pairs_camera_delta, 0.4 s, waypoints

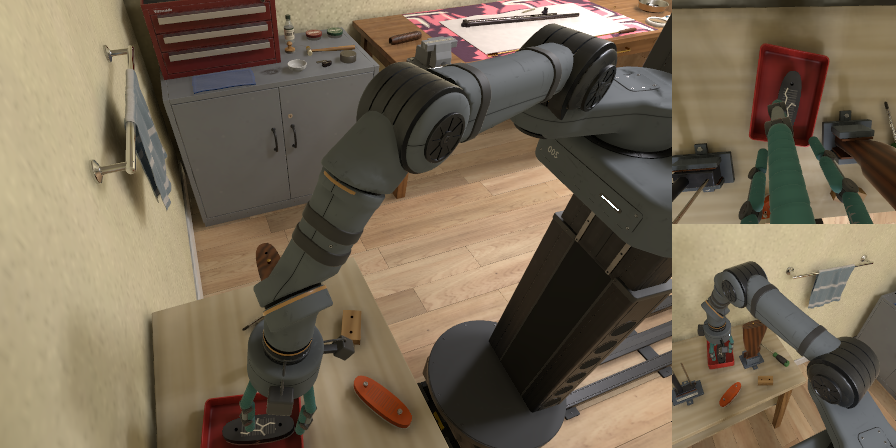R -96 305 663, -16 75 65, -86 -43 29, 76. Base. Camera 777, 0 -70 -71

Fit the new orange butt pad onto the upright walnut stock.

position x=+115 y=-17 z=+20 rotation rx=+0.8 ry=+24.3 rz=+13.7 | base forward=+0 left=+0 turn_left=+0.0
